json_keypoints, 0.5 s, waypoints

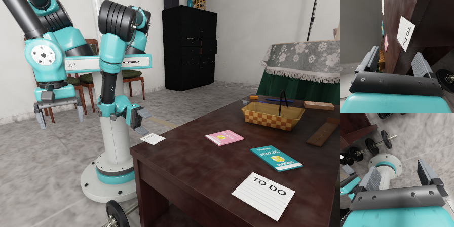R 549 -175 641, -1 0 -100, 20 -98 0, 90. L 446 104 536, 84 44 -31, -28 -14 -95, 80. Camera 1142 -54 822, -88 35 -32, 38 92 -4
{"right": {"points": [550.1, -174.8, 760.7, 537.8, -121.3, 640.7, 560.1, -228.7, 640.7]}, "left": {"points": [344.8, 50.9, 573.8, 431.5, 97.1, 488.6, 459.9, 110.6, 583.6]}}

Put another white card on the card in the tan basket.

{"right": {"points": [547.0, -219.6, 769.4, 535.9, -163.6, 649.4, 556.5, -275.6, 649.3]}, "left": {"points": [373.9, 33.9, 560.5, 462.2, 80.4, 477.2, 488.8, 93.3, 572.7]}}
